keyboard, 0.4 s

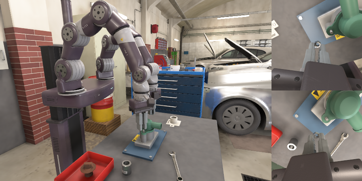R 20 304 620, 0 100 0, 85 0 52, 12. L 77 304 793, 0 100 0, -86 0 -51, 12. Base. Camera 433, 0 23 97, 100 2 0

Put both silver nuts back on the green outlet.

R> d13 f10 w31 x12 L> a14 f11 s31 x12
